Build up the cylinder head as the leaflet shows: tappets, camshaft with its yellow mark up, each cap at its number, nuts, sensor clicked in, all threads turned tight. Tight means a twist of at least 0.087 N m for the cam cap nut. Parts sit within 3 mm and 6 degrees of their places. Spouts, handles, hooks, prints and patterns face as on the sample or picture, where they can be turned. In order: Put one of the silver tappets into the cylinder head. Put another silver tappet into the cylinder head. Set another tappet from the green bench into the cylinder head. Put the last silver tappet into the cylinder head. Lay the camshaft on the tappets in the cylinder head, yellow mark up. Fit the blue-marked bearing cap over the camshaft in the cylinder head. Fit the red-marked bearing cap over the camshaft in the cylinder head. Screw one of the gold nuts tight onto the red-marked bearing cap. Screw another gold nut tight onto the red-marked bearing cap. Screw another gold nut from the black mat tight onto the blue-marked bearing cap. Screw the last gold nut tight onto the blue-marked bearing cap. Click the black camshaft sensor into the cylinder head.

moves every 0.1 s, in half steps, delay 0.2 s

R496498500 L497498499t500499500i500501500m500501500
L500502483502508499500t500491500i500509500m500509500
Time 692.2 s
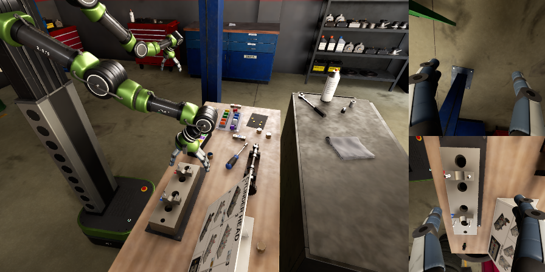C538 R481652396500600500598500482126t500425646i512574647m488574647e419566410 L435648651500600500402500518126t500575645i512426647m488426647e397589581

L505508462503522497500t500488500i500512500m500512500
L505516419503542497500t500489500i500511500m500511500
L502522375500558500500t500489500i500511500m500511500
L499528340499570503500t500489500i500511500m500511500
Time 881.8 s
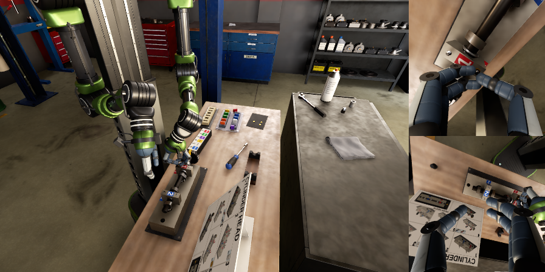C538 R454622364500600500488500599035t500473646i512525647m488525647e392598434 L466670415501600500401501485000t500507629i512490632m488501627e476598503

L503500503500546500500
L503500503501546502500
L503500501501546502500
L503500501501544502500
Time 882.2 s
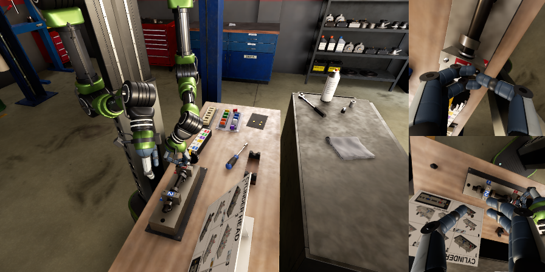C538 R454622364500600500488500599035t500473646i512525647m488525647e392598434 L467670415500600500400500506000t500507629i512490632m488501627e476598498

L503500501500544500500
L503500501500546500500i500521486
L503500501500546500500
L503500501500546500500
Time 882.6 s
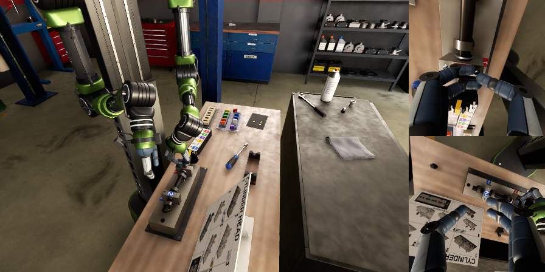C538 R454622364500600500488500599035t500473646i512525647m488525647e392598434 L467669415500600500405500532000t500507629i512489632m488501627e477597494

L503500501500544500500
L503500503500532500500
hold
Li500522485
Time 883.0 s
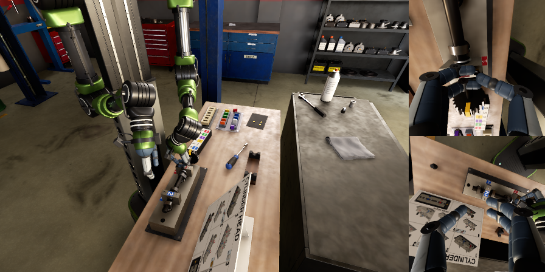C538 R454622364500600500488500599035t500473646i512525647m488525647e392598434 L467670414500600500414500551000t500507629i512489632m488501627e477597490

hold
hold
L503498503t500486491i500517489m500506496
L503496503t500495497i500506497m500502499
L503494503t500501500i500499500m500499500
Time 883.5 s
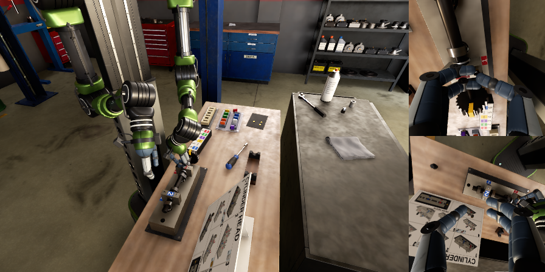C538 R454622364500600500488500599035t500473646i512525647m488525647e392598434 L467669414500600500416500554000t500507629i512489633m488501627e477597490

L503492503t500502500i500498500m500498500
L503490503t500504500i500496500m500497500
L501492502t500507500i500493500m500490501
L499494503i500496499m500488502
Lm500489502
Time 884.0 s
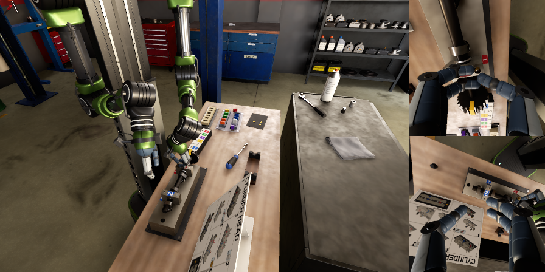C538 R454622364500600500488500599035t500473646i512525647m488525647e392598434 L468668414500600500415500553005t500513629i512485632m488495628e477597490

Lt500502500i500501498m500493502
Li500501499
Lm500498501
hold
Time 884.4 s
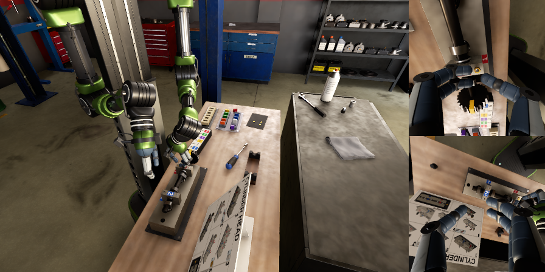C538 R454622364500600500488500599035t500473646i512525647m488525647e392598434 L468668414500600500415500553013t500516629i512485631m488486630e477597490

hold
L499496503499478496500
L496492501498452494500
L494492502498422494500
L493496505500402500500
L495502504500404504500
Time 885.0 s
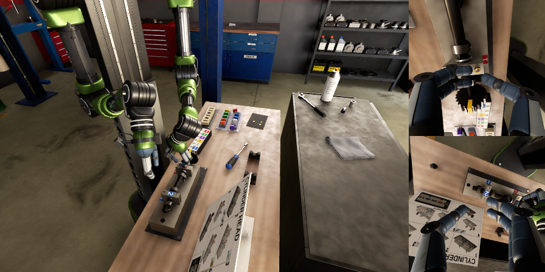C538 R454622364500600500488500599035t500473646i512525647m488525647e392598434 L467667414502600499406502535013t500516629i512485631m488486630e476597494

L495506504498418507500
L497510503500446504500
L499510503
L498508501
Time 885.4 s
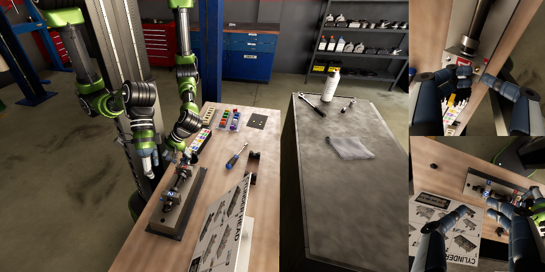C538 R454622364500600500488500599035t500473646i512525647m488525647e392598434 L467668415501600500400501493013t500516629i512485631m488486630e476598501

hold
hold
hold
hold
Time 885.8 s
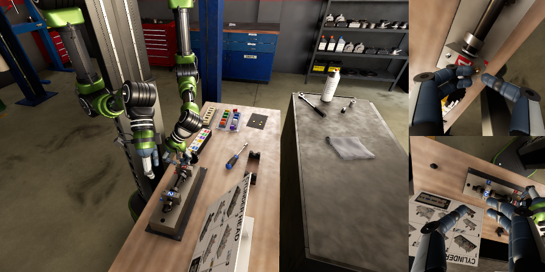C538 R454622364500600500488500599035t500473646i512525647m488525647e392598434 L466669415500600500401500484013t500516629i512485631m488486630e476598502

L499500503t500496501i500505500m500504501
hold
Lt500495500i500505500m500505500
L499500503498502501500t500495500i500505500m500506500
Lt500495500i500505500m500506500
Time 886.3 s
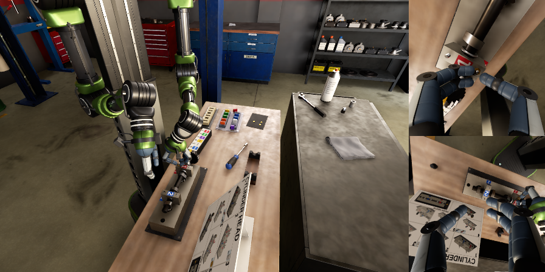C538 R454622364500600500488500599035t500473646i512525647m488525647e392598434 L466669415500600500401500485005t500511630i512489631m488490631e476598502

L499500503500502500500t500495500i500501499m500505500
L499500503500502500500t500497497i500504497m500502498
L499500503500504500500t500491492i500510494m500506495
L499500503500504500500t500488489i500513492m500508493
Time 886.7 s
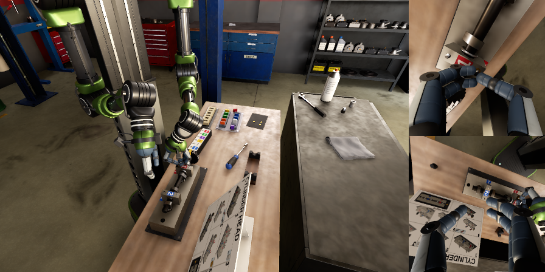C538 R454622364500600500488500599035t500473646i512525647m488525647e392598434 L466669415500600500401500486000t500507629i512489631m488495630e476598502

L498500501500504500500t500492493i500510494m500504496
L501500502500504500500t500492495i500510495m500502499
L501498502500506500500
L501498502500506500500
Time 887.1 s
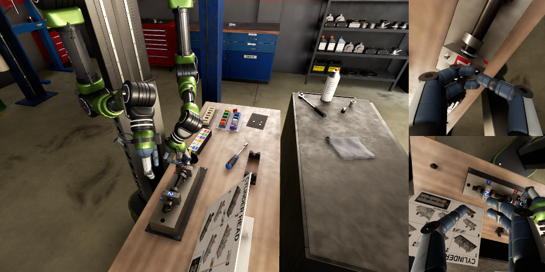C538 R454622364500600500488500599035t500473646i512525647m488525647e392598434 L466670415500600500401500488000t500507628i512489631m488498627e476598502

L501500502500506500500
hold
hold
hold
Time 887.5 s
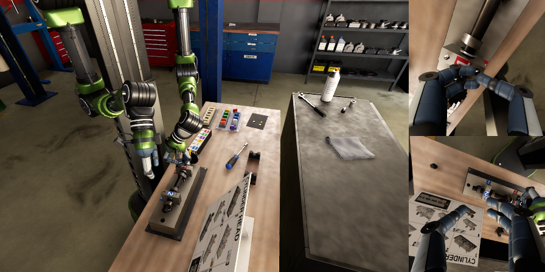C538 R454622364500600500488500599035t500473646i512525647m488525647e392598434 L466670415500600500400500491000t500507628i512489631m488498628e476598501

L501500502500502500500
L501500502500504500500t500490494i500512494m500503499
Lt500489492i500514492m500505497
L501500502500504500500t500487490i500515491m500506496
L501500502500504500500t500485489i500517490m500507495
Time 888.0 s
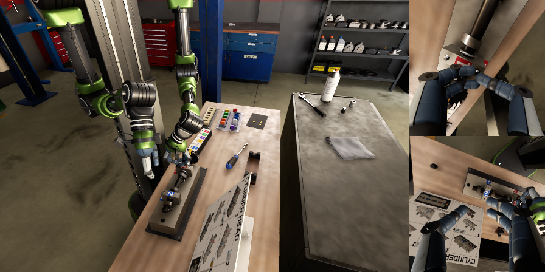C538 R454622364500600500488500599035t500473646i512525647m488525647e392598434 L467670415500600500400500492000t500507628i512489631m488499628e476598501

L501500502500504500500t500483487i500518489m500508495
Lt500483486i500519488m500508494
Lt500482486
Li500520488
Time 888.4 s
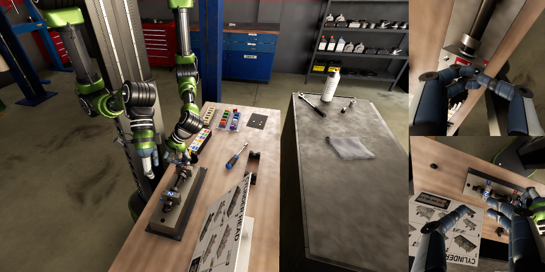C538 R454622364500600500488500599035t500473646i512525647m488525647e392598434 L466670415500600500400500495000t500507628i512489631m488501627e476598500

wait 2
L501500502500512500500
L501500502500524500500
L503500501500532500500
L503500501500536500500
L503500501500538500500
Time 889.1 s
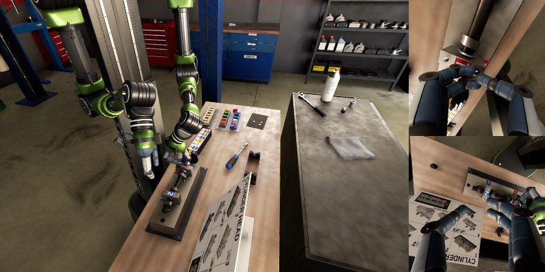C538 R454622364500600500488500599035t500473646i512525647m488525647e392598434 L467670415500600500400500504000t500507628i512489632m488501627e476598499

L503500501500538500500
L503500501500538500500
L503500501500538500500t500483487i500521486m500508494
L503500501500538500500
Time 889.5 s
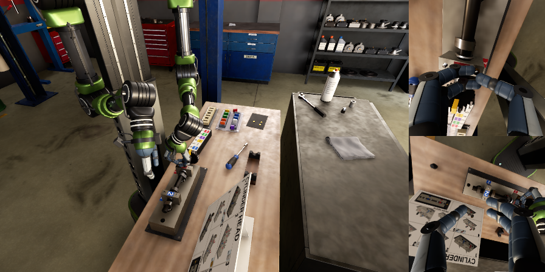C538 R454622364500600500488500599035t500473646i512525647m488525647e392598434 L467670414500600500403500524000t500507628i512489632m488501627e477597495

L503500503500540500500
L505500502500538500500
L505500502500536500500
L505500502500526500500
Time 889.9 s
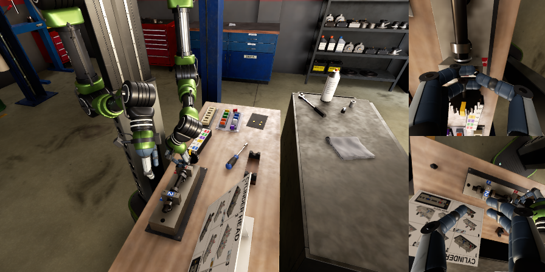C538 R454622364500600500488500599035t500473646i512525647m488525647e392598434 L467670414500600500410500543000t500507628i512489632m488501627e477597491

hold
hold
hold
hold
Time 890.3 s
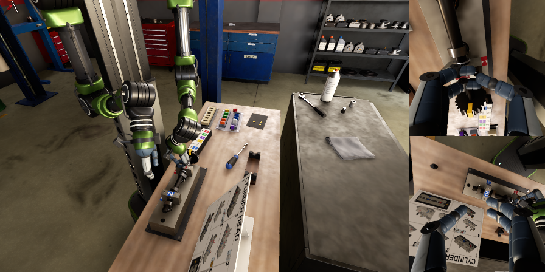C538 R454622364500600500488500599035t500473646i512525647m488525647e392598434 L467670414500600499415500553000t500507628i512490632m488501627e477597490

L504498505t500486491i500516490m500506496
Lt500495497i500506497m500502499
L504494505t500501500i500499500m500499500
L504492505t500502500i500498500m500498500
L504490505t500504500i500496500m500497500
L501492502t500506500i500494500m500491500
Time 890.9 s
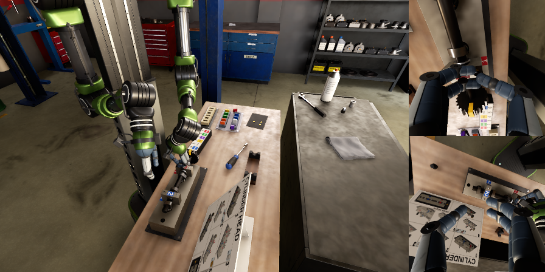C538 R454622364500600500488500599035t500473646i512525647m488525647e392598434 L467669414500600500415500553000t500508629i512489632m488500628e477597490

Lt500506501i500496499m500488502
L498496501t500505501m500489503
Li500500499
Lm500496501
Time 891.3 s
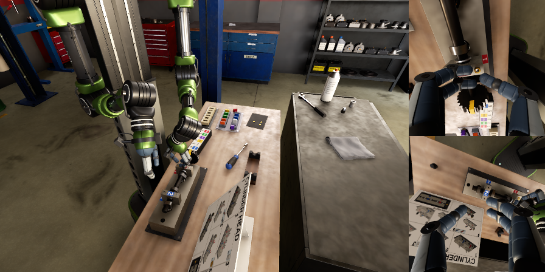C538 R454622364500600500488500599035t500473646i512525647m488525647e392598434 L468668414500600500415500553011t500515629i512484631m488488630e477597490

hold
Lm500498500
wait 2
L503474490494500500500t500501500i500499499m500499500
L514452486487494499500
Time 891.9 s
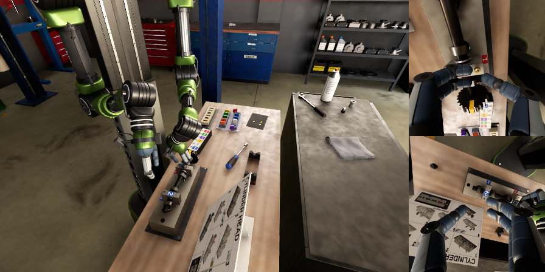C538 R454622364500600500488500599035t500473646i512525647m488525647e392598434 L468668414500600500415500553014t500516629i512485631m488485630e477597490

L555444509491468499500t500501500i500499500
L599450546497440499500
L633460578505414502500
L647470594508396503500
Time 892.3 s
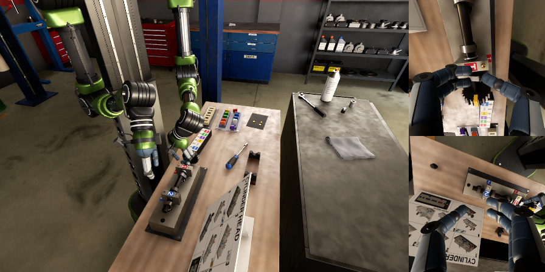C538 R454622364500600500488500599035t500473646i512525647m488525647e392598434 L474661415501600495409503541015t500517629i512484631m488484630e477597495

L654476595508390503500
L658482589505388502500
L661484584503388501500
L662486582502386499500
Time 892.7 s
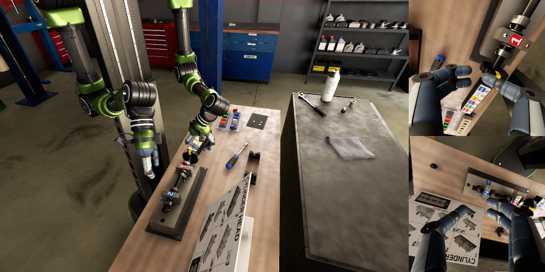C538 R454622365500600500488500599035t500473646i512525647m488525647e392598434 L502656431499600499402499478016t500517629i512484631m488484630e475598508

L661488586501386497500
L659494591501384497500
L654502601501384497500
L647510611501382497500
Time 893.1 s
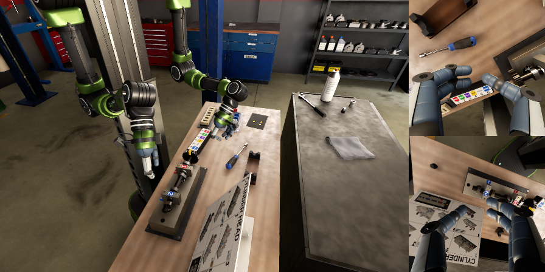C538 R454622364500600500488500599035t500473646i512525647m488525647e392598434 L524655443499600499428499431016t500517629i512484631m488484630e471598511

L636520621501382497500
L627530629501382497500
L613542639503384497500
L603550645503386497500
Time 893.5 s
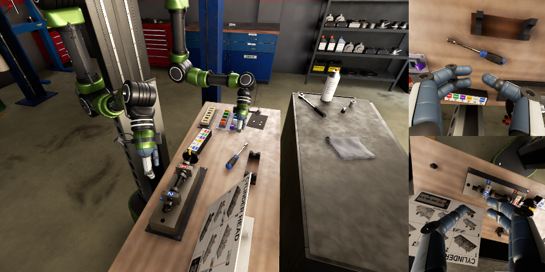C538 R454622364500600500488500599035t500473646i512525647m488525647e392598434 L548658463499600499492499400016t500517629i512484631m488484630e468598509

L588560651504388499500
L576568655501392497500
L569572658501394497500
L563576660503396497500
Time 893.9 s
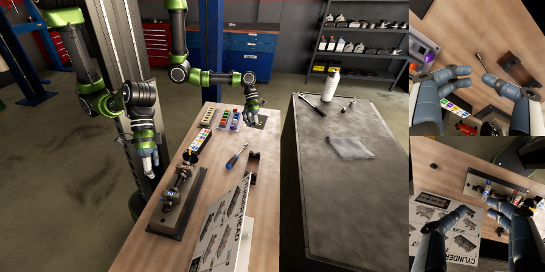C538 R454622364500600500488500599035t500473646i512525647m488525647e392598434 L561666484499600499544500410016t500517629i512484631m488484630e468598507

L561576659504398499500
L561576659504398499500
L559574655504400499500
L556570648504406499500
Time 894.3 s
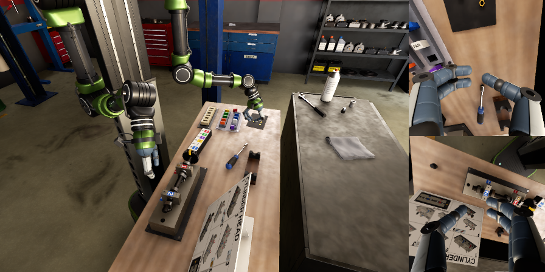C538 R454622364500600500488500599035t500473646i512525647m488525647e392598434 L570678509499600499585500448016t500517629i512484631m488484630e473598506

L547558623504422499500
L536544595504440499500
L523526560501462497500
hold
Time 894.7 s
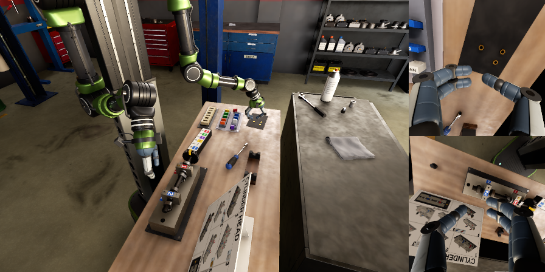C538 R455622365500600500488500599035t500473646i512525647m488525647e392598434 L578688529499600499600501491016t500517629i512484631m488484630e484598509

L502504512502492499500
hold
hold
hold
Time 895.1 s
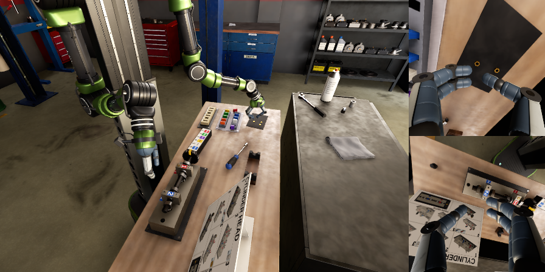C538 R455622365500600500488500599035t500473646i512525647m488525647e392598434 L579689533500600500600500500016t500517629i512484631m488484630e487597510

L498502501500516500500
L496506501500530500500
L496508501499544498500
L494508502499552498500
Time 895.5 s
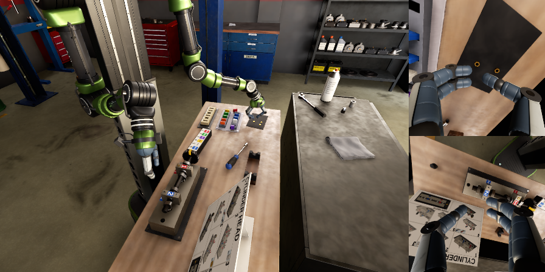C538 R455622365500600500488500599035t500473646i512525647m488525647e392598434 L579690533499600500600501493016t500517629i512484631m488484630e487597510

L496508500499556498500
L496508500500558500500
L496508501500558500500
L496510501500558500500
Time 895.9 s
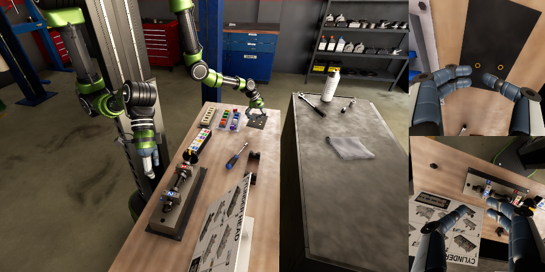C538 R455622365500600500488500599035t500473646i512525647m488525647e392598434 L579691533500600500594500465016t500517629i512484631m488484630e490597512

L494516502499554498500
L496522501497546499500
L496526501498532501500
L498524501
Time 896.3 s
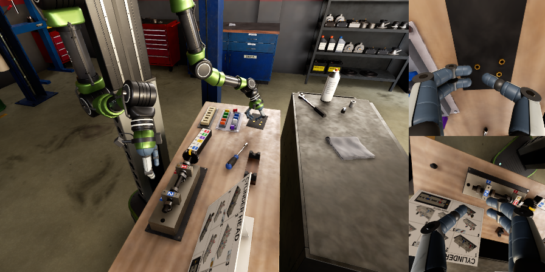C538 R455622365500600500488500599035t500473646i512525647m488525647e392598434 L578694534500600500579500439016t500517629i512484631m488484630e495596515

L496518501500506500500
hold
hold
hold
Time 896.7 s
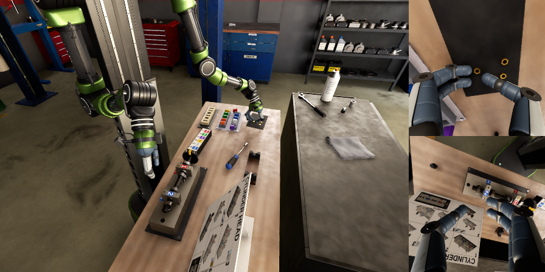C538 R455622365500600500488500599035t500473646i512525647m488525647e392598434 L578698534500600500575500433016t500517629i512484631m488484630e498595516

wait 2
L498500501
L498502501
L498504501
L498506501
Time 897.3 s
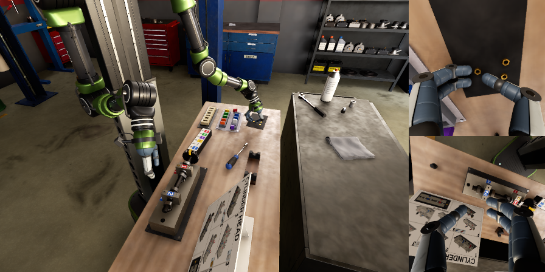C538 R455622365500600500488500599035t500473646i512525647m488525647e392598434 L578698534500600500575500434016t500517629i512484631m488484630e499595517

L498506501
hold
Lt500501501
hold
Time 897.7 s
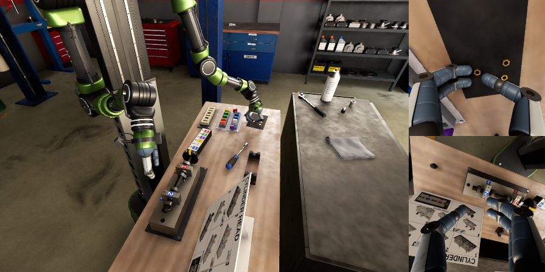C538 R454622364500600500488500599035t500473646i512525647m488525647e392598434 L578698534500600500575500434015t500516628i512484631m488484630e499594517

Lt500502502
hold
Lt500498502i500504500m500504501
Lt500497501i500505500
Lt500496501i500505500m500505500
Lt500496501i500505500m500506500
Lt500496501i500505500m500506500
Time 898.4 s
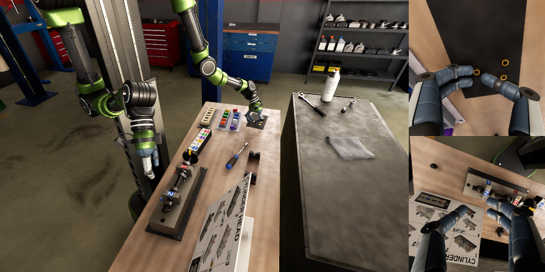C538 R454622364500600500488500599035t500473646i512525647m488525647e392598434 L578698533500600500575500434009t500514629i512488631m488488631e499594517

Lt500496501i500505500m500505500
Lt500496501i500505500m500505500
Lt500499500i500501499m500501499
Lt500498498i500503497m500501498
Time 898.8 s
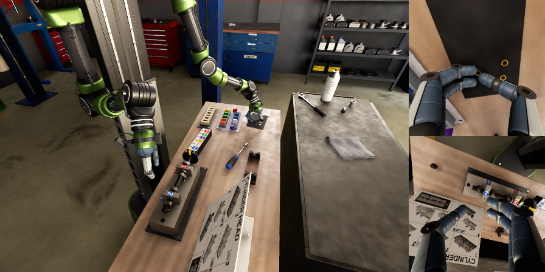C538 R454622364500600500488500599035t500473646i512525647m488525647e392598434 L578698534500600500575500434001t500511629i512492632m488494631e499594517

hold
Lt500497499i500504498m500502499
hold
hold
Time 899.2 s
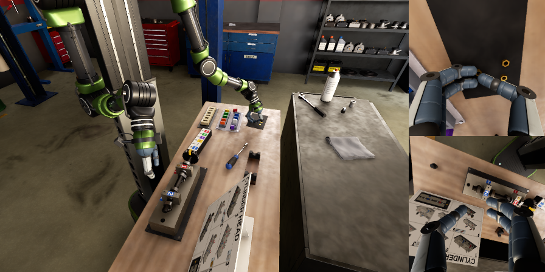C538 R455622365500600500488500599035t500473646i512525647m488525647e392598434 L578699534500600500575500434000t500510628i512492631m488496629e499594517

Lt500497499
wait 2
Lt500496498i500505497m500502499
L496500501
L496496501
L496490500
L498486501t500495498i500507497
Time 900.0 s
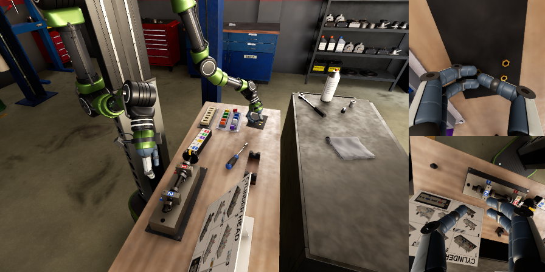C538 R455622365500600500488500599035t500473646i512525647m488525647e392598434 L578698534500600500575500434000t500509628i512491631m488498629e499594517

L498482501
L497484499
L497488499
hold
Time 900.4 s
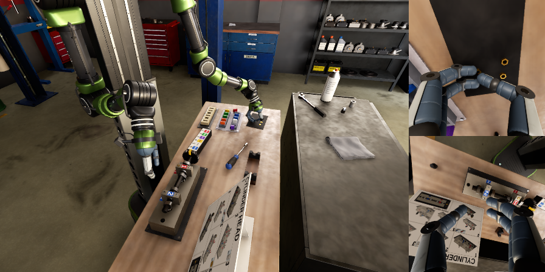C538 R455622365500600500488500599035t500473646i512525647m488525647e392598434 L578696534500600500575500434000t500509628i512491631m488498629e497595516

L498496501
hold
hold
L491488476500504500500
L482476447500508500500
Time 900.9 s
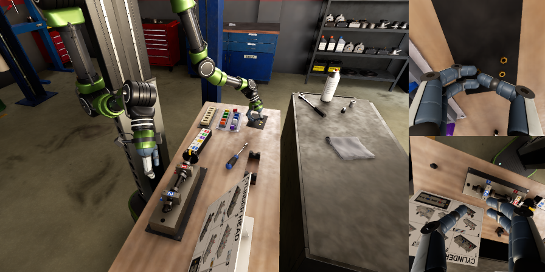C538 R455622365500600500488500599035t500473646i512525647m488525647e392598434 L578696534500600500575500433000t500509628i512491631m488498629e497595516

L469458409500514500500
L458446379500520500500
L451436356500522500500
L447430345500524500500
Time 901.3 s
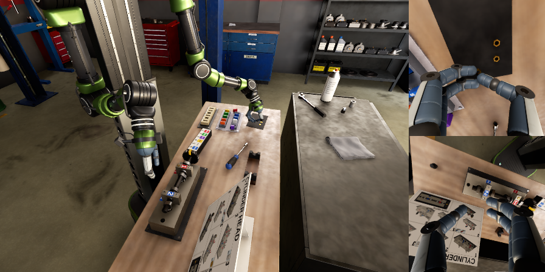C538 R455622365500600500488500599035t500473646i512525647m488525647e392598434 L574689519500600501569500428000t500509628i512491631m488498629e488597511

L447428340497526499500
L445428339497526499500
L443430340497526499500
L439432339498526501500
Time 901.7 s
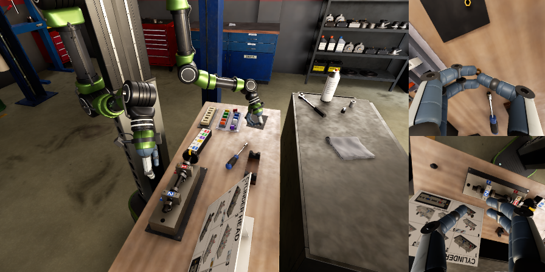C538 R454622364500600500488500599035t500473646i512525647m488525647e392598434 L567678494500600501559500419000t500509628i512491631m488498629e475598506

L431434342498526501500
L422440346498528501500
L409446351498530501500
L394454357498532501500
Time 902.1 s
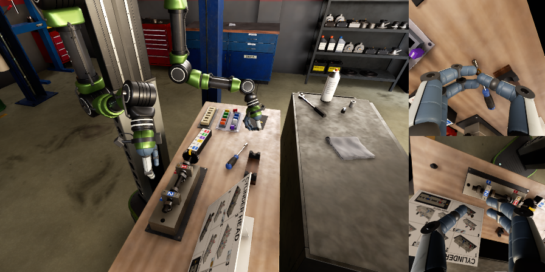C538 R455622364500600500488500599035t500473646i512525647m488525647e392598434 L558669472501600501548501412000t500509628i512491631m488498629e467598509

L379462364498532501500
L369470375498532501500
L358478385498532501500
L350486394496532501500
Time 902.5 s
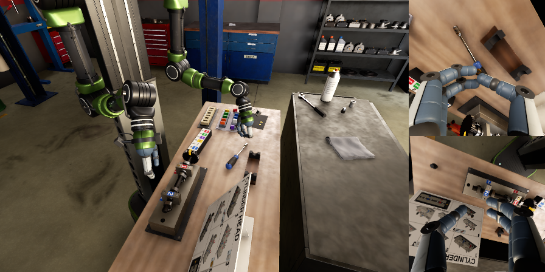C538 R454622364500600500488500599035t500473646i512525647m488525647e392598434 L541663449501600501532501405000t500509628i512491631m488498629e464597514

L343492402496532501500
L338496408499532503500
L337500410499534503500
L336500413499534503500t500496498i500508495
